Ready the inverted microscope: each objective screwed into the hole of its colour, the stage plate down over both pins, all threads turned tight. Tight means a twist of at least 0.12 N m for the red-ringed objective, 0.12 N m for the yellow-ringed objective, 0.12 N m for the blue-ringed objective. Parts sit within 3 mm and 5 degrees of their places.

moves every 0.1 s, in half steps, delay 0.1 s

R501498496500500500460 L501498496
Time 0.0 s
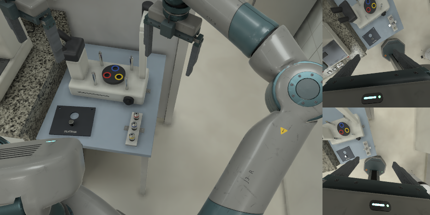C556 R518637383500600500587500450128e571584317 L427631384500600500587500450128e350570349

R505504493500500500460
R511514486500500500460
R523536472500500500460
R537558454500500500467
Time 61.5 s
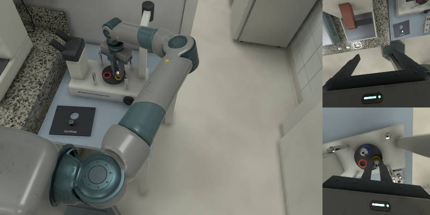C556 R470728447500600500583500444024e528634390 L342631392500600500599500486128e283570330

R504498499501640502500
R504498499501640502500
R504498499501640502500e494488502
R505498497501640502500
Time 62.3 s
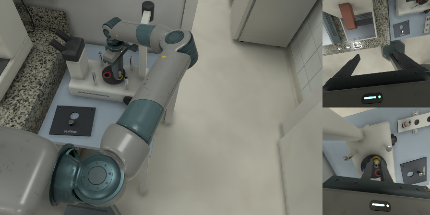C556 R470728447500600500445500416024e526630390 L342631392500600500599500486128e283570330

R505498495500640500500
R505498495500640500500
R503498495500640500500
R503498495500640500500e490482501
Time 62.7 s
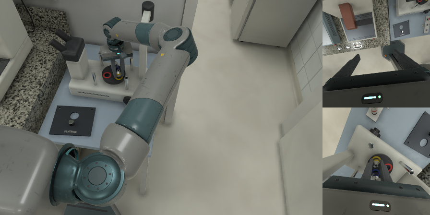C556 R470728447500600500405500470024e525627390 L342631392500600500599500486128e283570330

R503498495500640500500
R502498493500640500500
R502498493500626500510
R500498494500552500507
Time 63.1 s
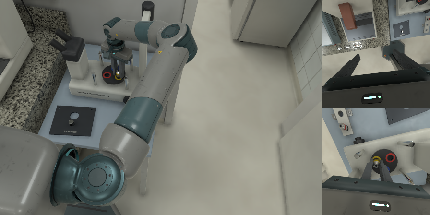C556 R470728447500600500416500555024e524624391 L342631392500600500599500486128e283570330

R501498498500468500500
R501498498500400500500e504516501
R502500499500372500500
R502498499502364499500
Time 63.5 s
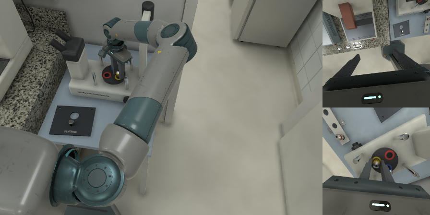C556 R470728447500600500420500560031e524625391 L342631391500600500599500486128e283570330

R501498498502362499500
R503498495500360500500
R501498498500360500500e504520501
R501498498500360500500
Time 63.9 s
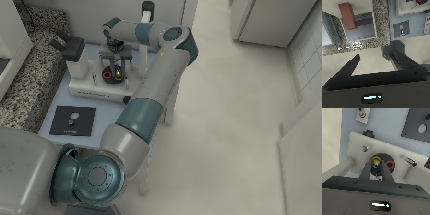C556 R470728447500600500401500487031e526627390 L342631392500600500599500486128e283570330

R501500498500360500500
R501500498500360500500
R501500498500360500500e501516502
R502498499500360500500
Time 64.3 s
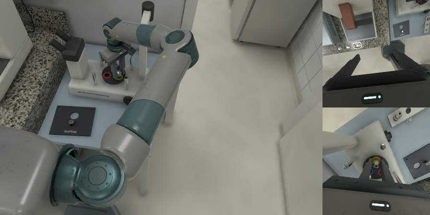C556 R470728447500600500432500427031e527630390 L342631392500600500599500486128e283570330

R501498498500360500500
R501498498500360500500
R501498498500362500500
R501498498500362500500e502510499
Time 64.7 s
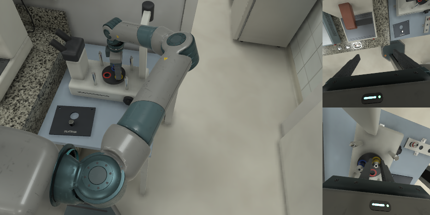C556 R470728447500600500513500401031e528632390 L342631392500600500599500486128e283570330

R501498498500360500500
R501498498500360500500
R501498498500360500500
R501498498500360500500
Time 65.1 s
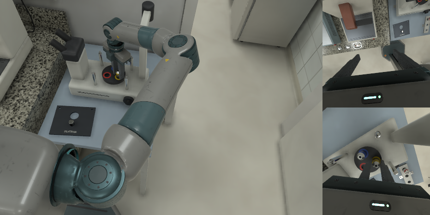C556 R470728447500600500579500439031e528634390 L342631392500600500599500486128e283570330

R501498498500360500500e500508500
R501498498500360500500
R501498498500374500469
R501498498500448500500
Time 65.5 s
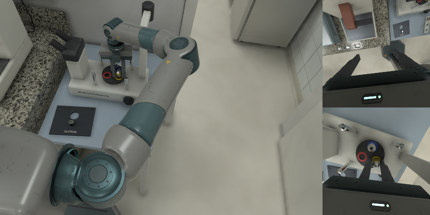C556 R470728447500600500599500512031e529635389 L342631392500600500599500486128e283570330

R501498498502532499500
R501498498502600499500
R501500498500628500500e491492504
R501500498500638500500
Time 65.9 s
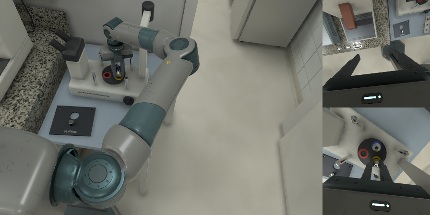C556 R470728447500600500598500518024e529636389 L342631392500600500599500486128e283570330

R501498498500638500500
R503500497500640500500
R503500497500640500500
R503500497500640500500e491490504
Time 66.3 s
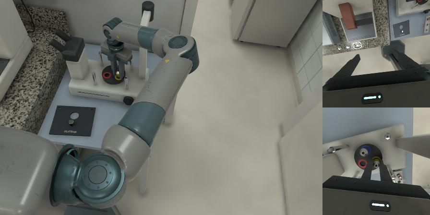C556 R470728447500600500588500453024e528634390 L342631392500600500599500486128e283570330

R503498497500640500500
R503500497500640500500
R503500497500640500500
R503500497500640500500e492490502
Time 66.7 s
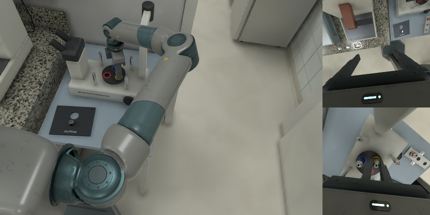C556 R470728447500600500529500404024e528632390 L342631392500600500599500486128e283570330

R503500497500640500500
R503500497500640500500
R503500497500640500500
R503500497500640500500e490486503
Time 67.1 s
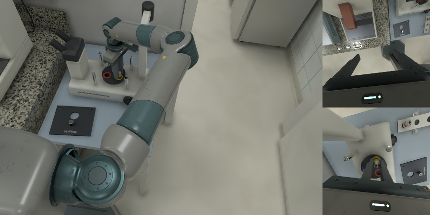C556 R470728447500600500445500417024e527630390 L342631392500600500599500486128e283570330

R503500495500640500500
R503498495500640500500
R503498495500640500500
R503498495500640500500e486482504
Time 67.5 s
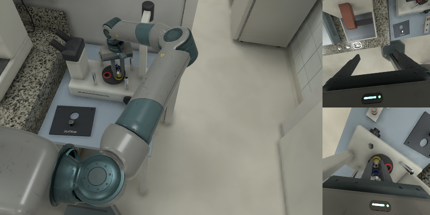C556 R470728447500600500405500470024e525628390 L342631392500600500599500486128e283570330

R503500495500640500500
R503500495500640500500
R503498495500632500500
R501498496500596500500
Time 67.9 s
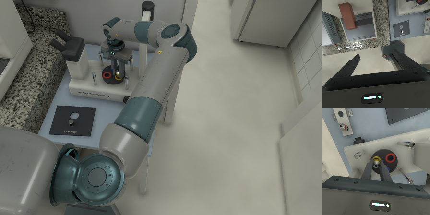C556 R470728447500600500411500546024e524625391 L342631392500600500599500486128e283570330

R501498496500554500500
hold
hold
hold
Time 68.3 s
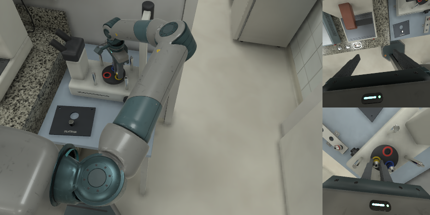C556 R470728447500600500446500584024e523623391 L342631392500600500599500486128e283570330

hold
R501498496500456500510
R501498496500412500507
R501498496500376500500e508522500
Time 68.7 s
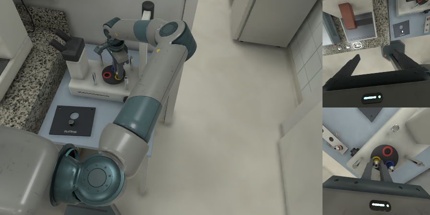C556 R470728447500600500444500583024e523623391 L342631392500600500599500486128e283570330

R501498496500362500500
R501498496500358500500
R501498498500360500500e506522500
R502500499500360500500
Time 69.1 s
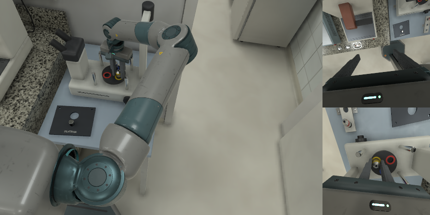C556 R470728447500600500403500526031e525626391 L342631391500600500599500486128e283570330

R502500499501360502500
R501500498501360502500e508516498
R501498498501360502500
R501498498500360500500
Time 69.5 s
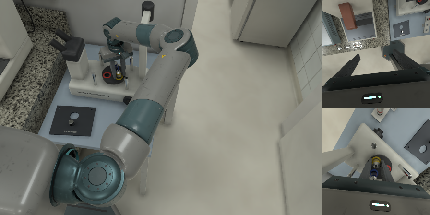C556 R470728447500600500413500450031e526629390 L342631392500600500599500486128e283570330

R501498498500360500500
R501498498500360500500
R501498498500362500500e504514499
R501498498500362500500
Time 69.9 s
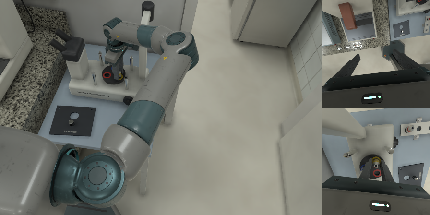C556 R470728447500600500474500403031e527632390 L342631392500600500599500486128e283570330

R501498498500362500500
R501498498500360500500
R502498499500360500500e502514499
R501500498500360500500
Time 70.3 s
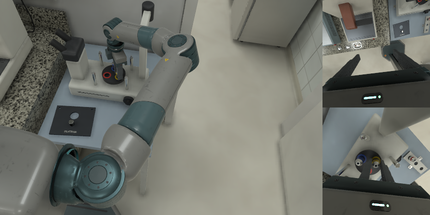C556 R470728447500600500540500409031e528634390 L342631392500600500599500486128e283570330

R501500498500360500500
R501498498500360500500e500508500
R501498498502360499500
R501498498502360499500
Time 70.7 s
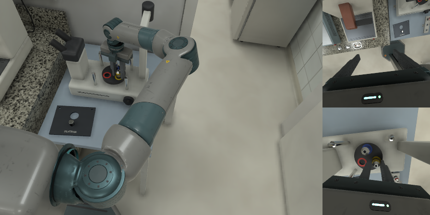C556 R470728447500600500596500473031e529635390 L342631392500600500599500486128e283570330

R501498498500374500469
R501498498500448500500
R502498499500532500500e493500504
R501498498500600500500
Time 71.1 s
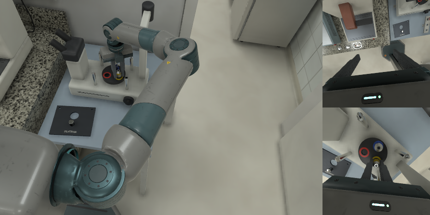C556 R470728447500600500592500540024e529637389 L342631392500600500599500486128e283570330

R502498499500628500500
R502498499500638500500e494490502
R502498499500640500500
R504498499500640500500
